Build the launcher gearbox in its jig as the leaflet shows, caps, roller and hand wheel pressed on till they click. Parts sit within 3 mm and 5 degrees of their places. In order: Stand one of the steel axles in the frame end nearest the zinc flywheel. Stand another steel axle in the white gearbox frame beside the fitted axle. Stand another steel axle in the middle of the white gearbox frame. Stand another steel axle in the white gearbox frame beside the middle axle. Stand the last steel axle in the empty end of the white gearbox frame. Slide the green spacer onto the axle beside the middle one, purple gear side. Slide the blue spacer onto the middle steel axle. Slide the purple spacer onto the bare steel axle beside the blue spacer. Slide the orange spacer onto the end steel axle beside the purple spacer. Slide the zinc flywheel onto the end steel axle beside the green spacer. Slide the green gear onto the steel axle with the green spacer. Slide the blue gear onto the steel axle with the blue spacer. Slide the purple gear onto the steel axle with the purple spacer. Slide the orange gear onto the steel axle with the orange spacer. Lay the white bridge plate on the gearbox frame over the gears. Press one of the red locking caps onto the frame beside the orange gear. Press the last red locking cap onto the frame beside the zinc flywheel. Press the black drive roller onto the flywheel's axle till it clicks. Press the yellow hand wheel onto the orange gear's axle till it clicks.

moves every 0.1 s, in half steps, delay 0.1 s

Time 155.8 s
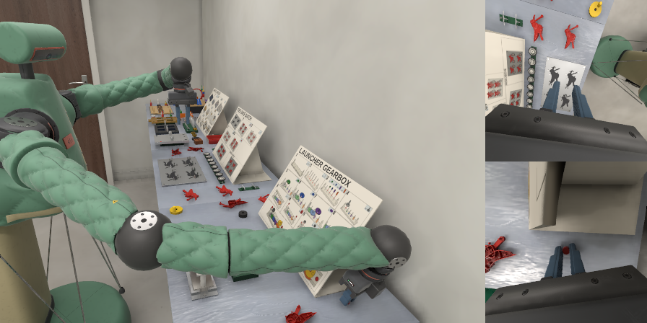C522 R572654399483595526584500554014e453596380 L443586561500600500405500470025e396556676

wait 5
R496494502
hold
hold
hold
R492474502499498498500
R487448500499496498500
R469420495500486500500e498470490
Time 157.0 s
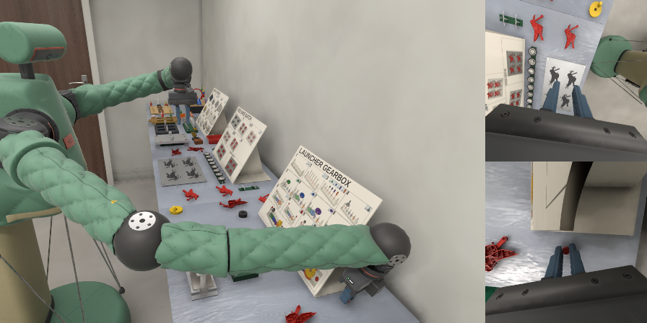C522 R571652399483595525584500555014e453596379 L443586561500600500405500470025e396556676

R447408489500476500500
R423408487500464500500
R409424489501454502500
R400438493501446502500
